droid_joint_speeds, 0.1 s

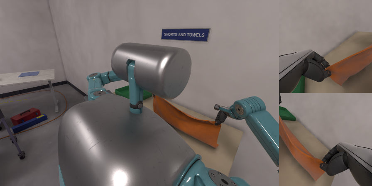R joints 77 38 -49 112 61 -82 44, 543 -112 1028, 0 22 -97, 94 34 8, 0, tips 18 43 122, 19 59 125, 3 56 124. L joints 97 76 -73 117 75 -65 48, 522 311 1039, 7 -20 -98, -100 0 -7, 0, tips 16 -42 123, 25 -54 125, 5 -51 124. Torso joints 254. Base. Camera -110 -242 1438, 60 68 -42, 76 -65 2

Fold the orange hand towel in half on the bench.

[-0.18, 0.13, -0.04, 0.28, -0.09, 0.01, 0.14, 1.00, 0.000, 0.000, 0.000, 0.000, 0.000, 0.000, 0.000, 0.000, 0.000, 0.22, 0.22, -0.48, 0.26, -0.06, 0.24, 0.15, 1.00, 0.000, 0.000, 0.000, 0.000, 0.000, 0.000, 0.000, 0.000, 0.000, 0.006, 0.000, 0.000, 0.00]
